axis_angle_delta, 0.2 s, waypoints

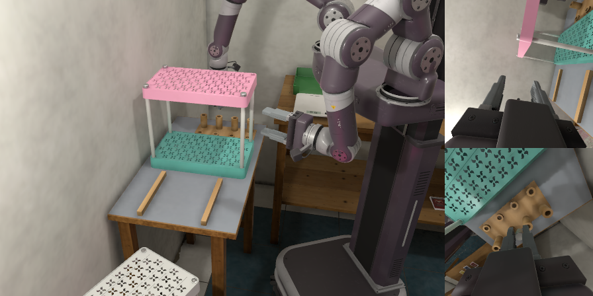R 388 -423 133, 1 0 -100, 56 -83 0, 17. L 366 48 289, 66 -75 2, 2 -2 -100, 54. Base. Camera 738 990 819, -21 -83 -52, -97 25 -1

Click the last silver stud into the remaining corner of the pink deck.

right position: -1.9 -0.4 4.9; rotation: -0.02 0.38 0.93 1.4; gripper: 0.0
left position: 0.0 0.1 0.0; rotation: -0.05 -0.97 -0.25 0.3
base: 0.0 0.0 0.0
